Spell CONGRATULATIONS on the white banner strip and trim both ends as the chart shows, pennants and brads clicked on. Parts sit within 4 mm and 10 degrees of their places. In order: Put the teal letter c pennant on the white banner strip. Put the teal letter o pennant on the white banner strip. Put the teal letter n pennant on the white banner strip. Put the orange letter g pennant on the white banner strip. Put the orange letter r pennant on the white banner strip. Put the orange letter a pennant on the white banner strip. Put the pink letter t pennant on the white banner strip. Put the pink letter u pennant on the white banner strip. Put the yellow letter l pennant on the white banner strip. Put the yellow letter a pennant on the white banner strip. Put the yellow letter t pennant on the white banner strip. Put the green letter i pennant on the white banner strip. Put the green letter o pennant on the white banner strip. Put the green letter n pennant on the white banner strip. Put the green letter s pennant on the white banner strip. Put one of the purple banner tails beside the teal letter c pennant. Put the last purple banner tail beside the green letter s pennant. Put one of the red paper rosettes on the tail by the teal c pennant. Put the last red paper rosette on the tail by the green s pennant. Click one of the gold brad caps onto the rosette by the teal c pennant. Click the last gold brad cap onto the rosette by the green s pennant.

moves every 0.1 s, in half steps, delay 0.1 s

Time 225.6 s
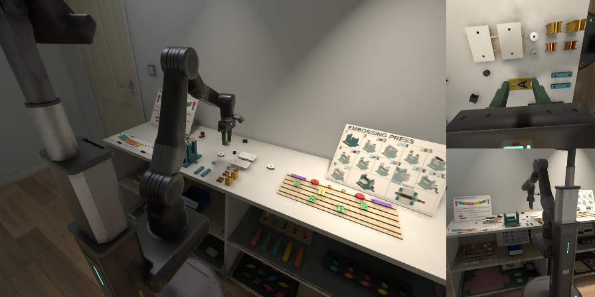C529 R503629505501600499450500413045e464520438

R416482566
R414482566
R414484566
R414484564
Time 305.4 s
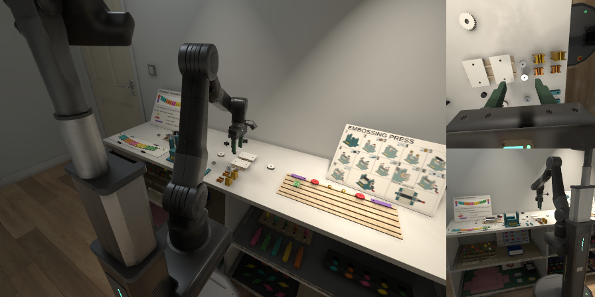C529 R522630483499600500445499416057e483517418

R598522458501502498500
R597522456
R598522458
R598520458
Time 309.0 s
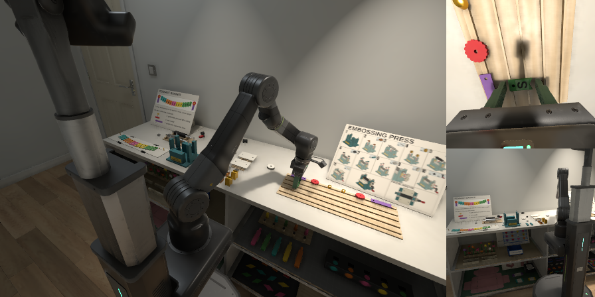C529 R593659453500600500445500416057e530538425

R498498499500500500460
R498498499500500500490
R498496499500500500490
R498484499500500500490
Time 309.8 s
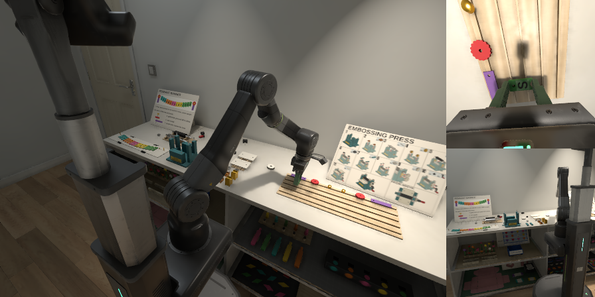C529 R593654453500600500445500416045e528536424

R498492499
hold
hold
R483490508
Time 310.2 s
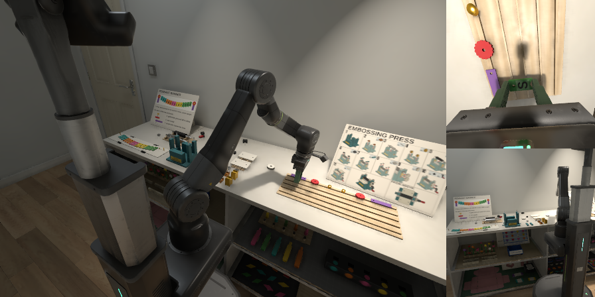C529 R593652453500600500445500416045e527535423

R466482520
R445472535
R428468545
R416466552
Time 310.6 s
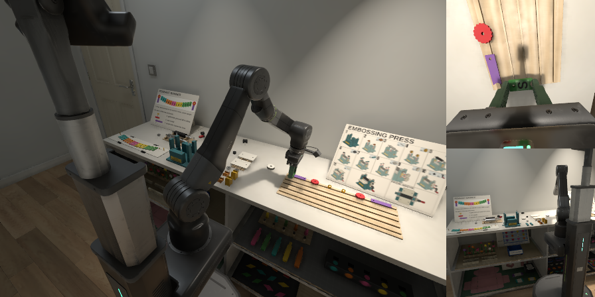C529 R584647459500600500445500416045e521532424

R411468555
R410470557
R410474557
R408478556
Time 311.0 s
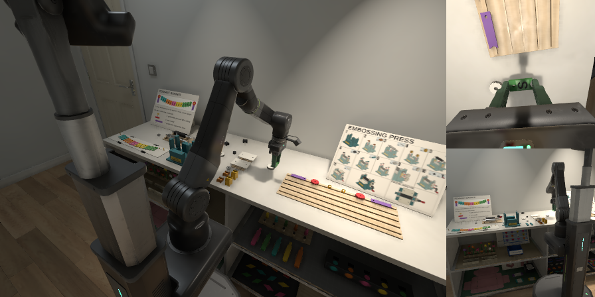C529 R565641471501600500445500416045e509526425

R408480558502498501500
R408480558
R408482556
R410484557499500502500
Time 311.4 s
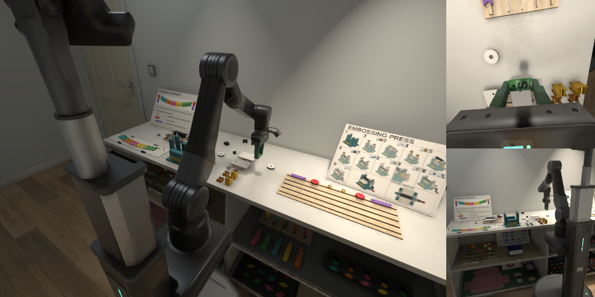C529 R545637484501600500446500416045e497523427

R410484559
R408484558
R408482556502498501500
R408482556
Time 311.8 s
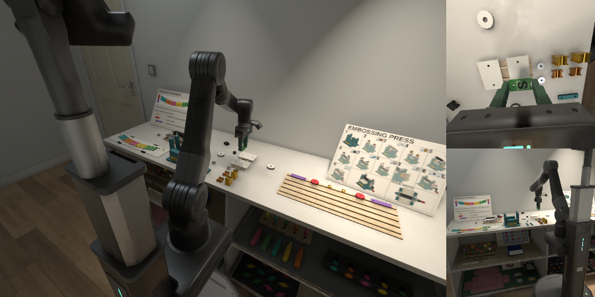C529 R525633497500600500446500416045e488523430

R410482557
R410482559
R410482557
R408484556499498502500
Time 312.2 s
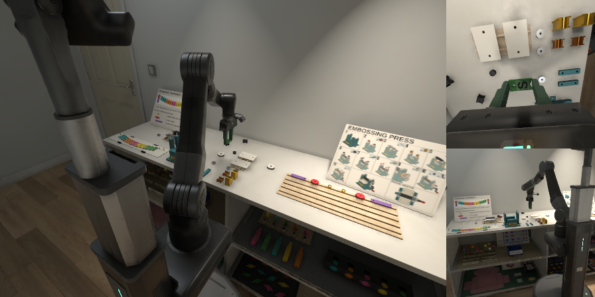C529 R505630510501600500447500415045e479524434

R408484556
R410482557
R411482555
R409482554502498501500
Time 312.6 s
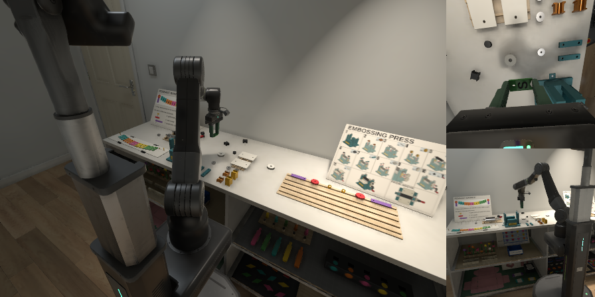C529 R485626523500600499447499415045e471527440

R409482554
R409482554
R409484552
R407484552
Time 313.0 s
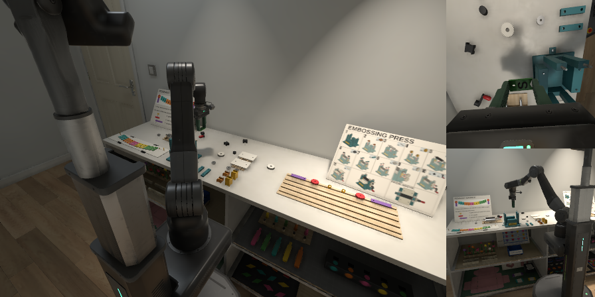C529 R465623535500600500448500415045e462532447

R406482549
R404484542
R404486532
R412490518
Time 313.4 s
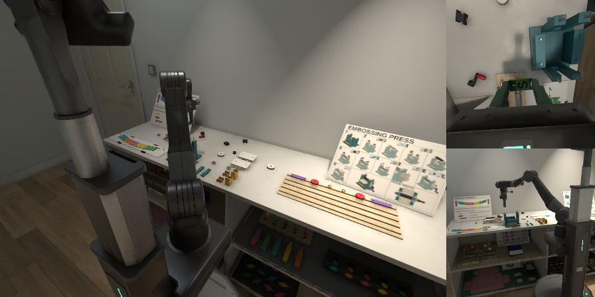C529 R444620546500600500448500415045e452541455

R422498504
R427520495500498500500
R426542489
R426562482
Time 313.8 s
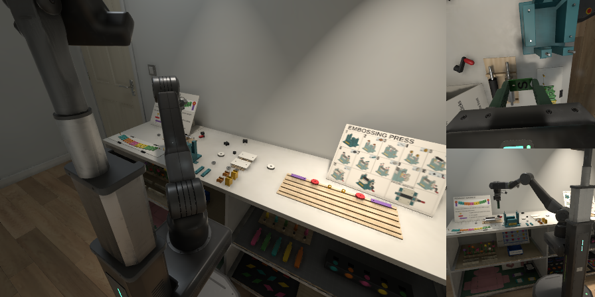C529 R426622547501600500449500414045e443546457

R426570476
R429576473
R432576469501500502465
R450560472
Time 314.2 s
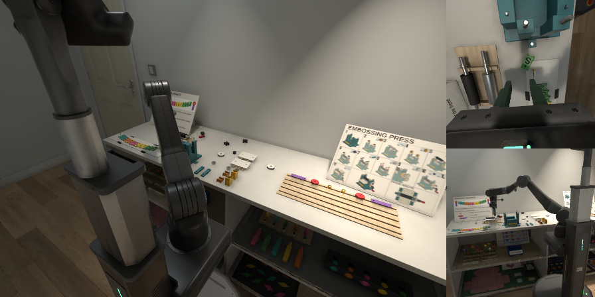C529 R410638542501600500449500414035e435551457

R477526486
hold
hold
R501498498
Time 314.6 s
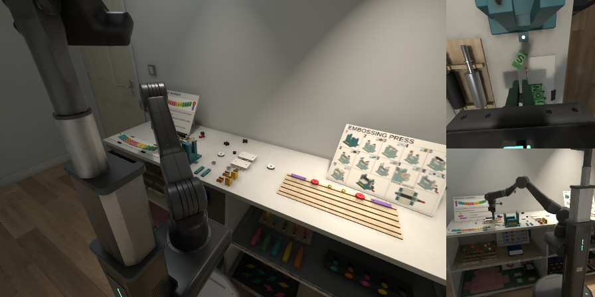C529 R405644540500600500449500414000e431552457

R501500498500498500540
R505504495500488500540
R510508492500476500540
R511508490500468500540
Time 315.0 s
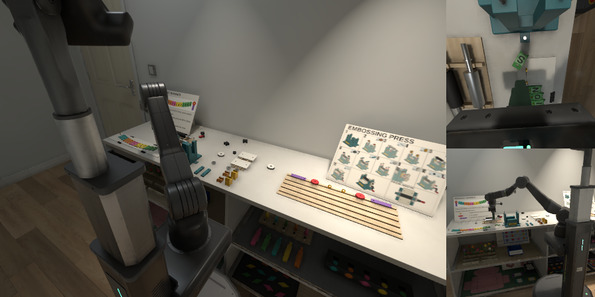C529 R406645540500600500454500411000e431552457

R508508492500466500540
R508508492500466500531
R510506494500466500500
R508506494502466501500
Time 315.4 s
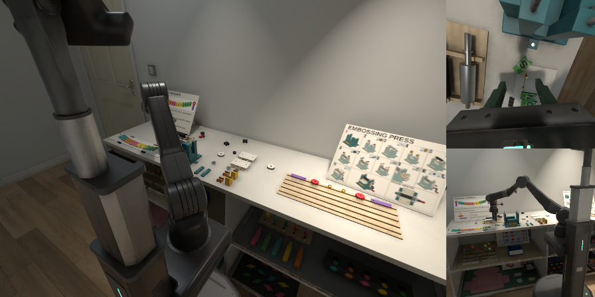C529 R408647538500600500479500402058e432552457

R508506494502466501500
R508506492500466500500
R508506494500466500500
R508508494500466500500
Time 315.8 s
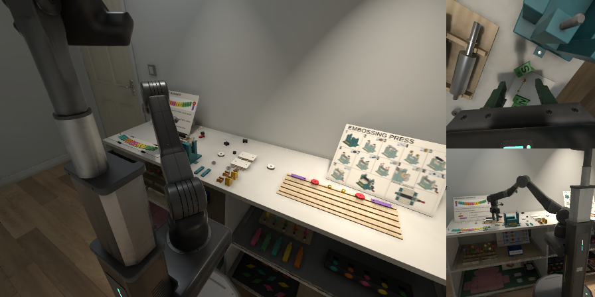C529 R409649537500600500505500400058e432551456

R508508492500466500500
R508508492500466500500
R508508492500466500500
R513512491500472500500
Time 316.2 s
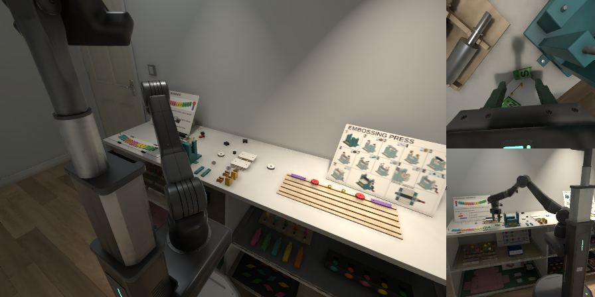C529 R411651536500600500530500405058e433550456

R513512491500480500500
R510508492500488500500
hold
hold
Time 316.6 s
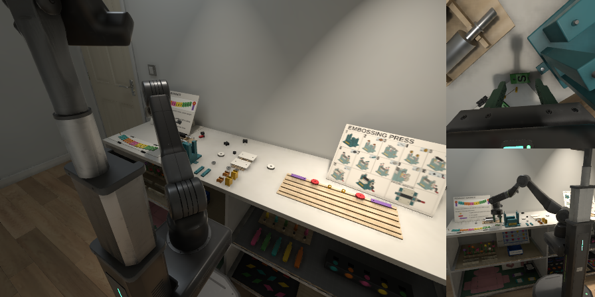C529 R413654535500600500543500410058e434550456

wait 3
R503498497
hold
R503496497
hold
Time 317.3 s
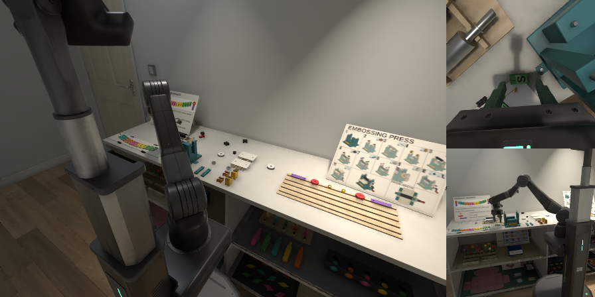C529 R413654535500600500543500410058e434550456

hold
R498514499
R498530499
R498536499
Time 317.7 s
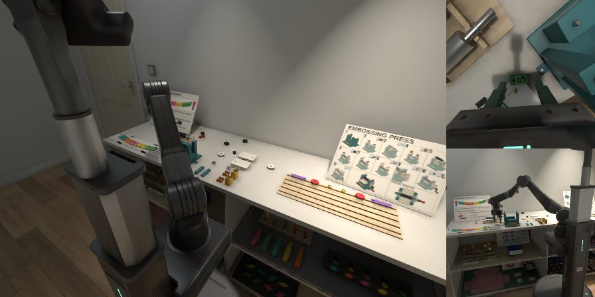C529 R413656535500600500543500410058e434550457

R500530500
R501516498
hold
hold
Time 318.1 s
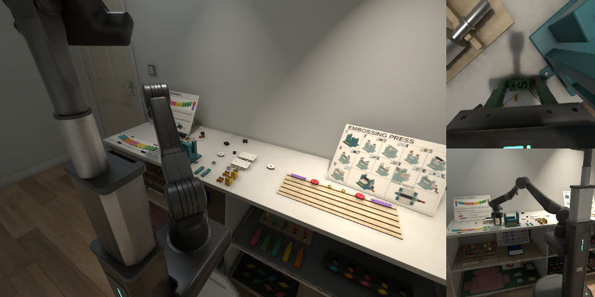C529 R413661535500600500543500410058e433553459

R501498498502500501460
R501500498500500500460
R501498498500500500460
R501498498
hold
R501498496500500500490
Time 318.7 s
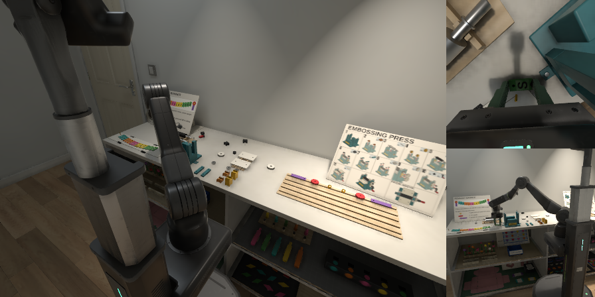C529 R413661535500600500543500410045e433553459

R501496498500500500490
R501484498500500500490
R501470498
R501464498
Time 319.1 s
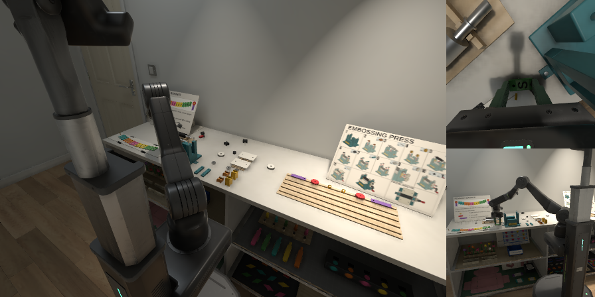C529 R413659535500600500543500410045e433553458

R501466498
R501478498
hold
hold
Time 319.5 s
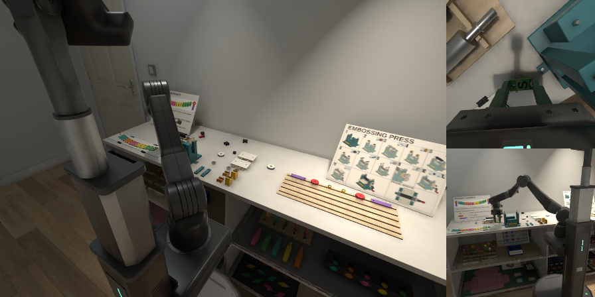C529 R413654535500600500543500410045e434550457

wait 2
R490496497500510500500
R482496497500522500500
R480498499501528498500
R482498499502532501500
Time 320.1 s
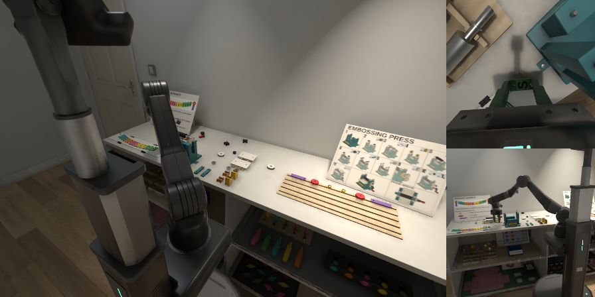C529 R411654535500600500535500406045e433551457

R482496497502532501500
R486496498500532500500
R486498498500534500500
R486498498500534500500
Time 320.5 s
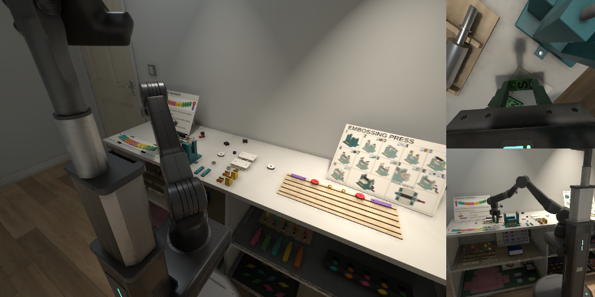C529 R407654535500600500512500401045e431552456

R486496496500534500500
R488496499500534500500
R488498499502534501500
R486498498502534501500
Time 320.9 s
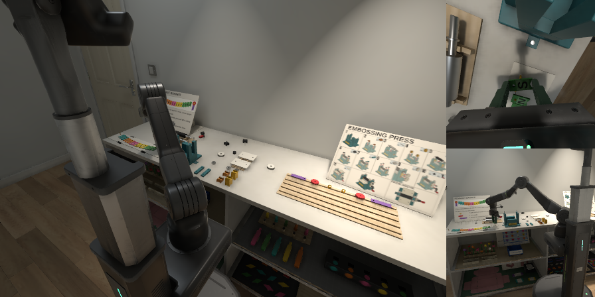C529 R404653535500600500485500401045e429553456

R484498498500532500500
R484496498499532502500
R484498498499532502500
R482496497500530500500
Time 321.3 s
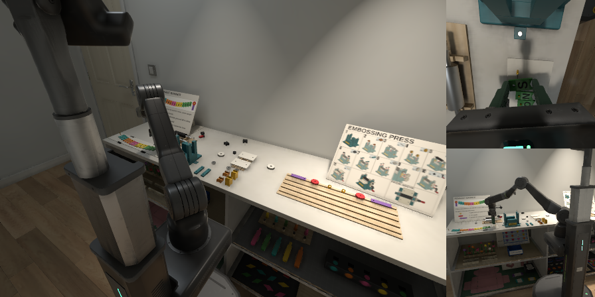C529 R400653535500600500461500408045e428554456

R488498499500518500500
hold
hold
hold
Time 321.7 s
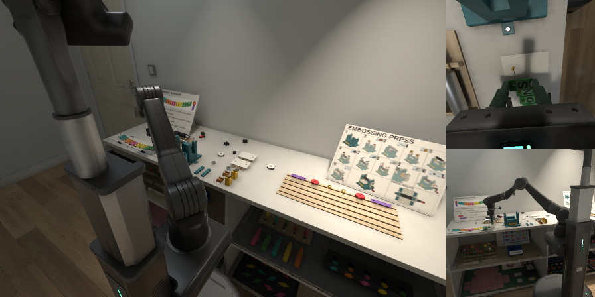C529 R398653536500600500448500414045e426555456

R494504500
R486512505
R486518505
R493520504
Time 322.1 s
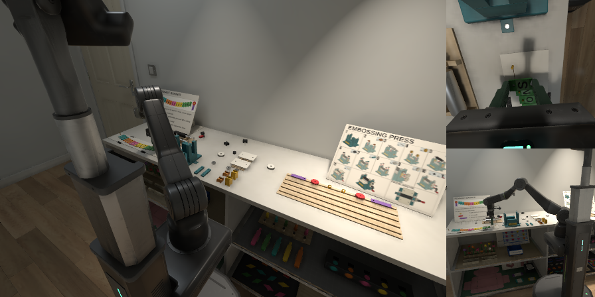C529 R396655536500600500448500414045e425556457

R498518501
R501516498
R501520498
R501522498
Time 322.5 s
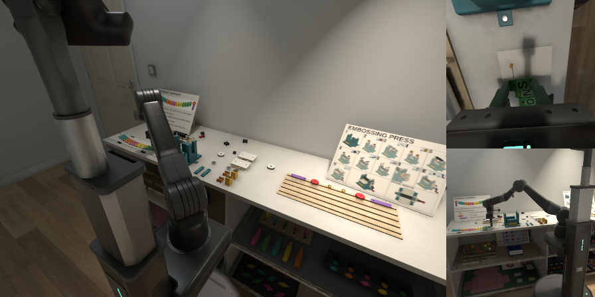C529 R395659537500600500449500414045e424559458

R501522498
R501522498
R501514496
R501502498
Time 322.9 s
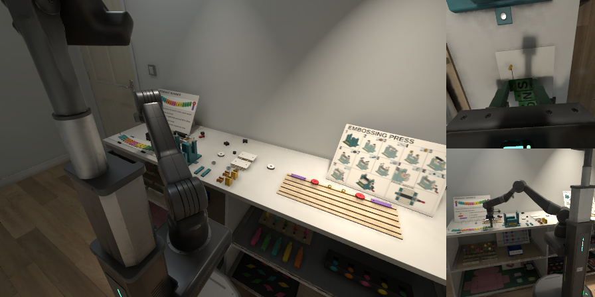C529 R395661537500600501449501414045e423560459

R501498498
R501496498500500500500
hold
hold
hold
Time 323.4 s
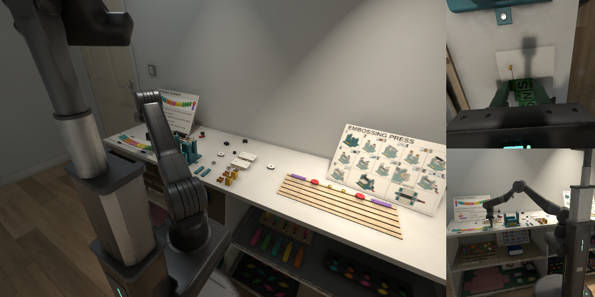C529 R395661537500600500448500414045e424560459

hold
hold
R501498498500500500512
hold
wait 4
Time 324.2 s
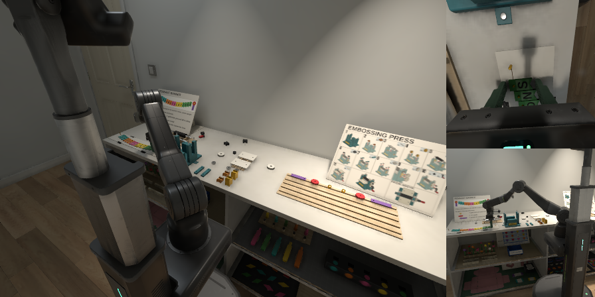C529 R395661537500600500448500414057e423560459

R501496498
R503480497
R510460494
R521436491
R535418487
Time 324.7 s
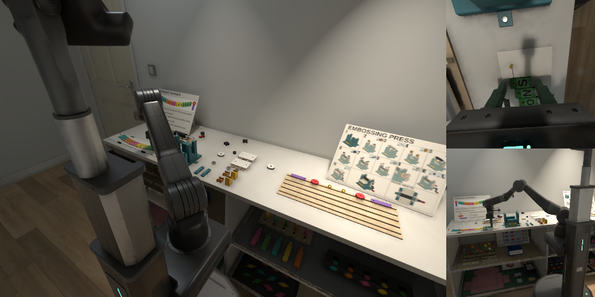C529 R396657537500600500448500414057e425558458

R546408481
R551406479500500500479
R556408478
R562410477
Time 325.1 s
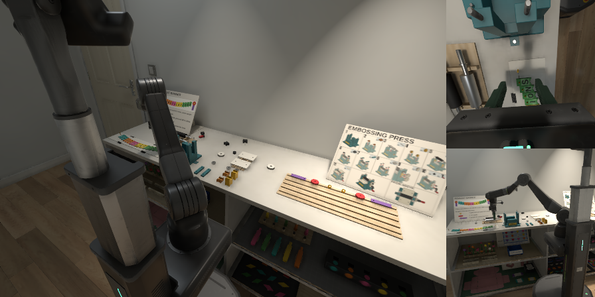C529 R405639534500600500448500414057e432545451

R571422474
R583436470
R592456467
R599472464
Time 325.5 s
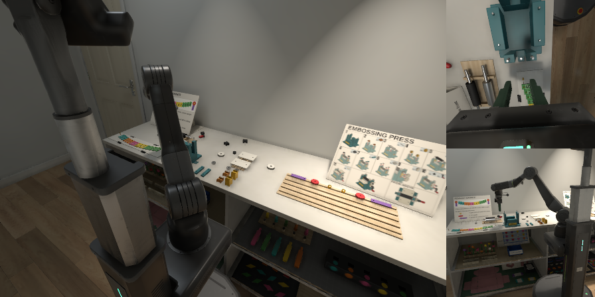C529 R420622528500600500448500414036e443534443

R601486463
R604494462
R604500462501498498500
R603500463
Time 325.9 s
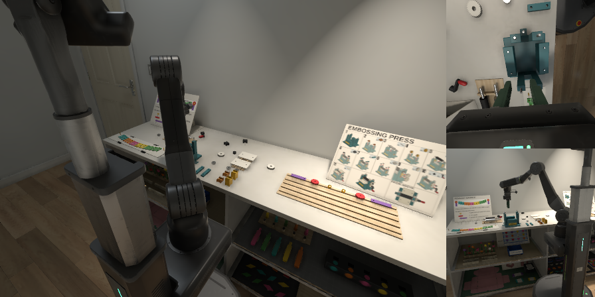C529 R442618521500600500448500414036e454525435

R604500462
R605500462
R603504463
R603508463
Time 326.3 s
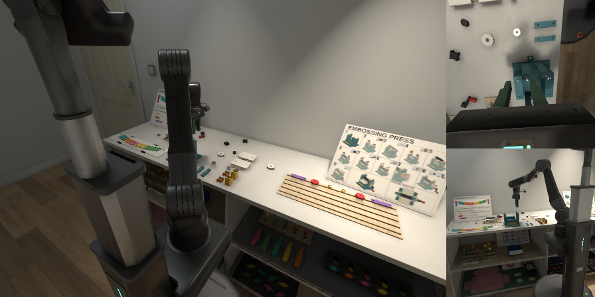C529 R465619513500600501449500414036e463521428

R604512462
R603516463
R601518463
R601520463
